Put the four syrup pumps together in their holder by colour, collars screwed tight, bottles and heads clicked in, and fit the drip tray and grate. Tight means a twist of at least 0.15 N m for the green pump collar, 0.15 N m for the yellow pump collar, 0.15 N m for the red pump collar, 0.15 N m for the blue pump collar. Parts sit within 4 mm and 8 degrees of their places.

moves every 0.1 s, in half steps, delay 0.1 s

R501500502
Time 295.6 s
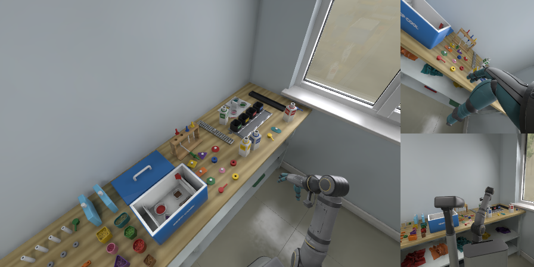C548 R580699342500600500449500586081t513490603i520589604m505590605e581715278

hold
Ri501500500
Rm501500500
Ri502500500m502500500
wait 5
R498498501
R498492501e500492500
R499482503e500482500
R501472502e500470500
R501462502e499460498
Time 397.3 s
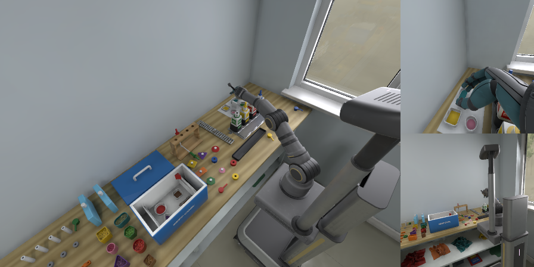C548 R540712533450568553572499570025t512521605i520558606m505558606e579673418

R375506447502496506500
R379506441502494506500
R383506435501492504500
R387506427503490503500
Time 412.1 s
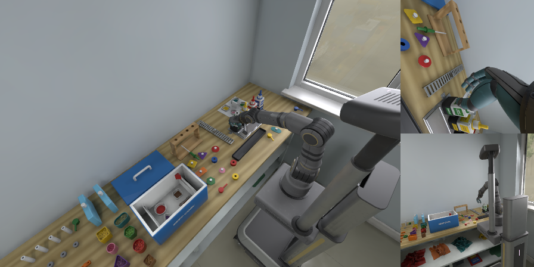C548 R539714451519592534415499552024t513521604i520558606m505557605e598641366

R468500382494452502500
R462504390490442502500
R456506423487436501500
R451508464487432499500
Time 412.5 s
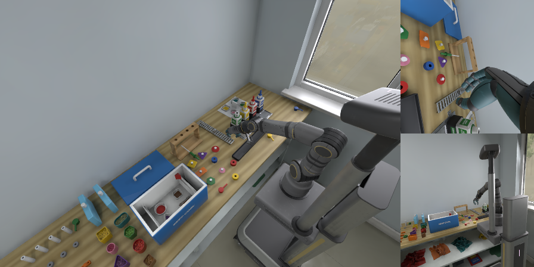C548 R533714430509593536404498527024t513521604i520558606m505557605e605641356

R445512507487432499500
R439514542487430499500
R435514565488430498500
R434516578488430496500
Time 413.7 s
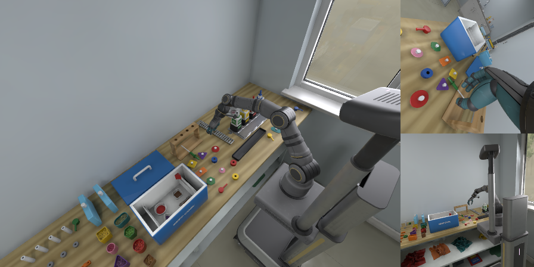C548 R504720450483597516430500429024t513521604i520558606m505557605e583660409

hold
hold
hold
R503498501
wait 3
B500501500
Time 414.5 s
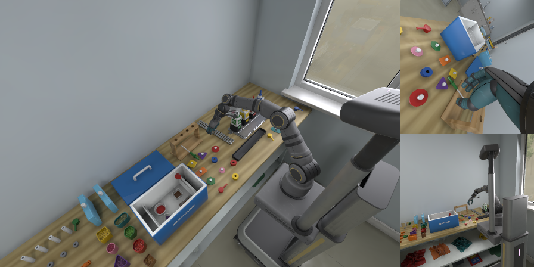C548 R504720450483597517430500429024t513521604i520558606m505557605e583660409

B500509500
B501523500
B501538500
B502549500
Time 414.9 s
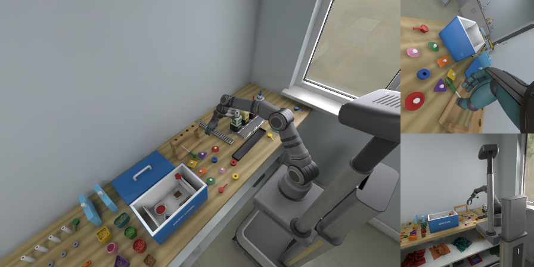C548 R500720446482597517430500429024t513521604i520558606m505557605e580660406

B502555500
B502555500
B501548500
B501537500
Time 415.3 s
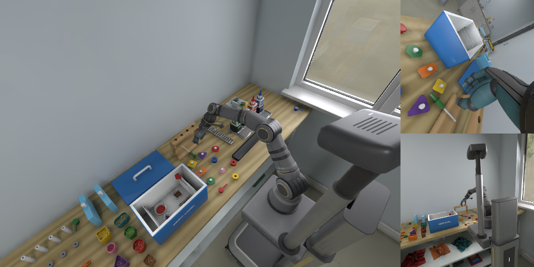C548 R482720430483597517430500429024t513521604i520558606m505557605e563660391

B501521500
hold
hold
hold
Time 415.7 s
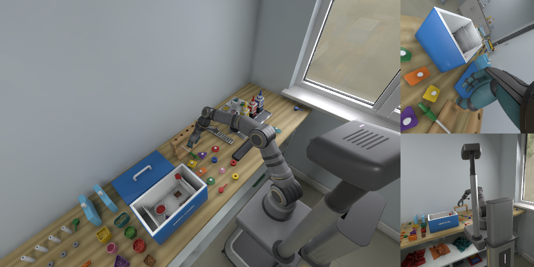C548 R476720425483597517430500429024t513521604i520558606m505557605e556660384

hold
hold
hold
hold
R494516511t500499501m500501500
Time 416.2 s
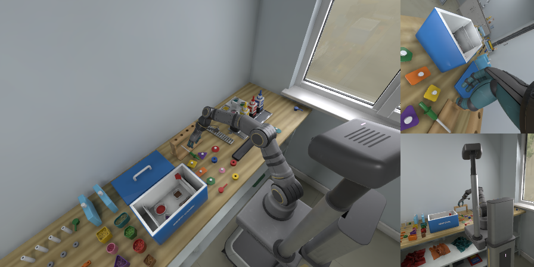C548 R477720425483597517430500429024t513521604i520558606m505557605e556660384

R487536522
R480568532t500499500
R477594535
R477610535
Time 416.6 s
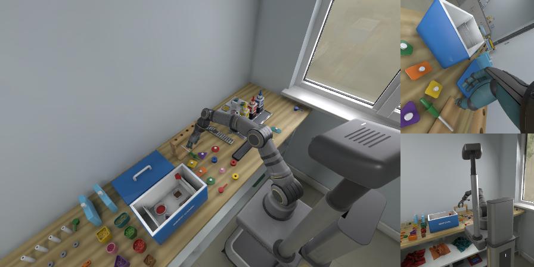C548 R474728429483597517430500429025t513520605i520558606m505558605e554664387

R479612534
R483596528
R487576522
R494544511
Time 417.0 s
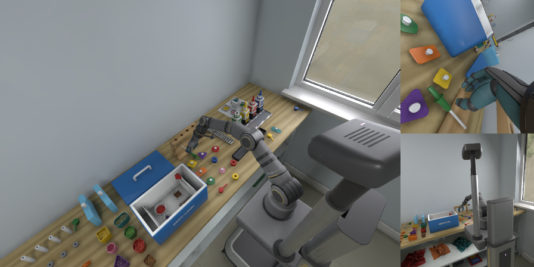C548 R471746434483597516430500429026t513520604i520558606m505558605e548678394

R498520505
hold
hold
hold
R502518510500502500500
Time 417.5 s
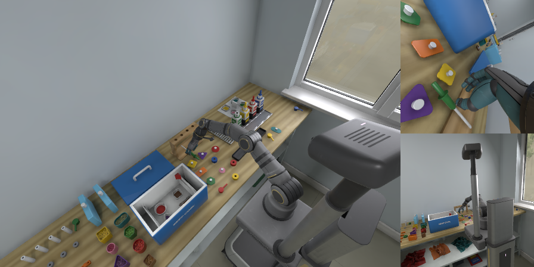C548 R470750435483597517430500429026t513520604i520558606m505558605e547682395

R505536517
R504546520500502500500
R500542517
R496538512
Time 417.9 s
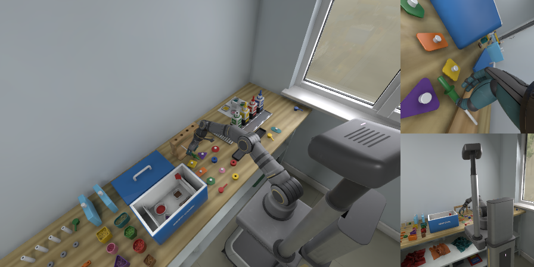C548 R470756438483597517429500429026t513520604i520558606m505558605e546686396

R495534509
R498522505
hold
R500502500
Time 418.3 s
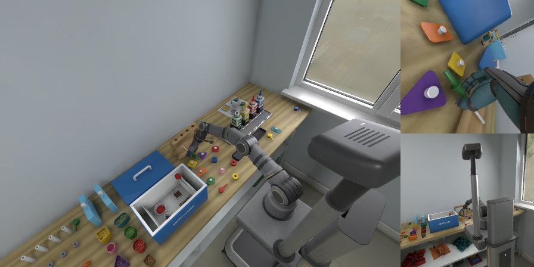C548 R470762439483597517429500429026t513520604i520558606m505558605e545692397

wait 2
Rt500503500i500496500m500497500
Rt500505500i500493500m500494500
hold
Rt500504500i500493499m500494499
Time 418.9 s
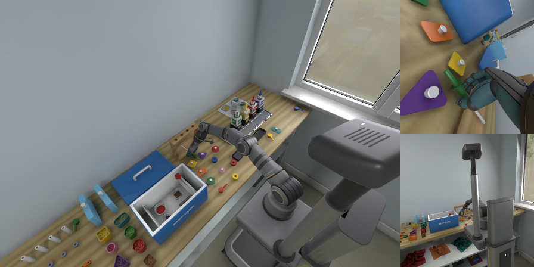C548 R470762439483597517429500429021t513522604i520555606m505556606e545692397

Rt500504500i500493499m500494499
Rt500499500i500498500m500495500
Rt500503499i499499499m500500499
Rt501508498i499497499m500499499
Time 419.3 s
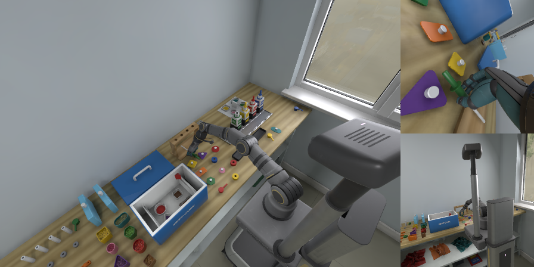C548 R470762439483597517429500429014t513523605i521549606m506550605e545692397

R503496501t501511497
R504478499i499496499m500497499
R507460495i499495499m499496499
R519456482i499494498
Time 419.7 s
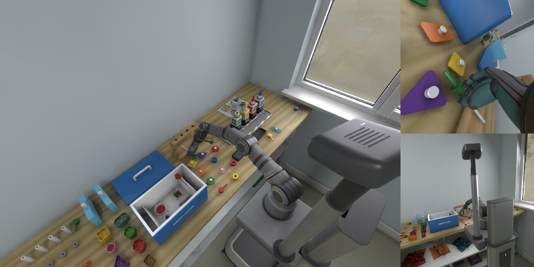C548 R470761439483597517429500429013t513525604i521550606m506551605e545692397

R533464470
R547476455
R555484448
R557490445500500500500
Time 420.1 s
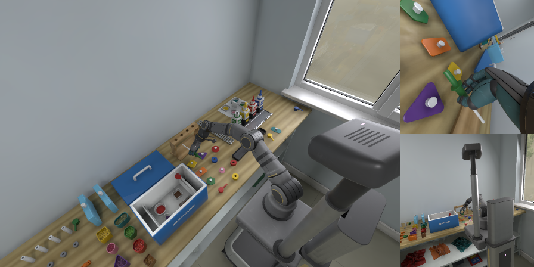C548 R474755435483597517429500430013t513525604i521550606m505551605e550679396

R553492449
R537496464
hold
hold
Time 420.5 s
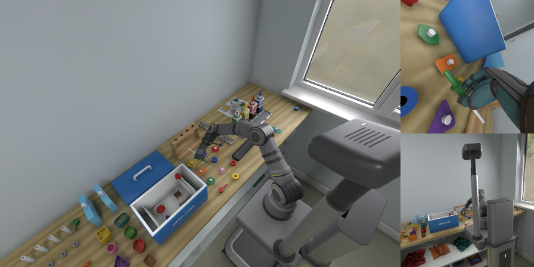C548 R483753426482597518429500430013t513525604i521550606m505551605e558668393

hold
hold
R519484503499516498500
R540470508497532499500
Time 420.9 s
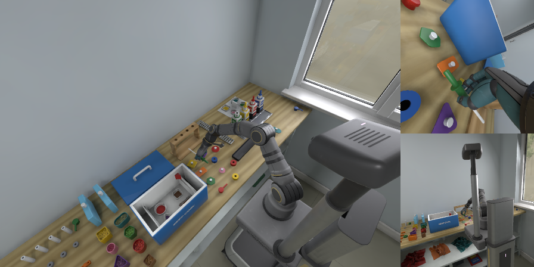C548 R484753425483597517429500430013t513525604i521550606m505551605e558667392

R573466516497550499500
R601476520497558499500e555436454
R617490524497564497500
R624500525497564497500
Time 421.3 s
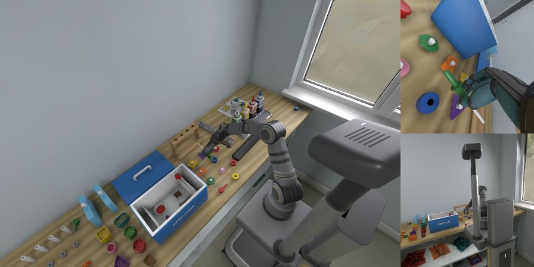C548 R497748428489597520411500454013t513525604i521550606m505551605e566658387

R620512525495564498500
R608522523496562500500
R578534516497552499500
R547542509499538498500
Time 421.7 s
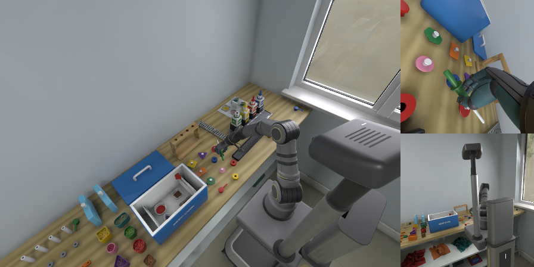C548 R518751432498598520400499491013t513525604i521550606m505551605e575651380

R521534504499522498500
hold
hold
Rt500508498m500496498
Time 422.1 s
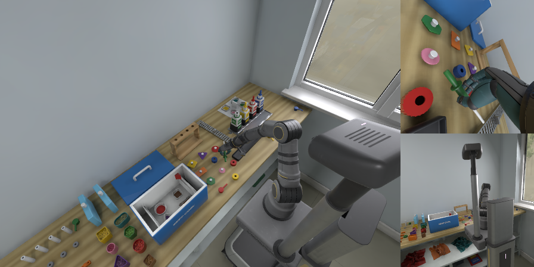C548 R522756433501598520400500505013t513525604i521550606m505551605e578652381

hold
hold
R498508501
R498516501
